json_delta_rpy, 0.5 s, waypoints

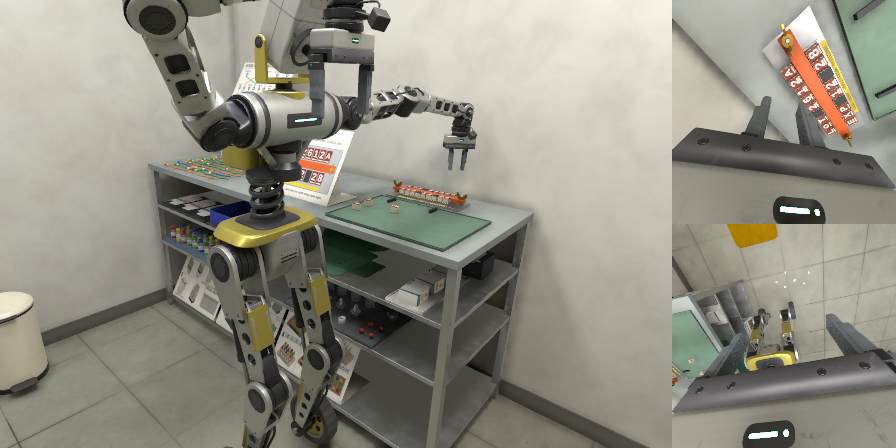R 365 -173 1267, 0 0 -100, 0 -100 0, 110. L 155 790 993, 0 0 -100, -76 -65 0, 36. Base. Camera 839 -754 1326, -60 73 -34, 76 64 2

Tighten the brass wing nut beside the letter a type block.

{"done": true}
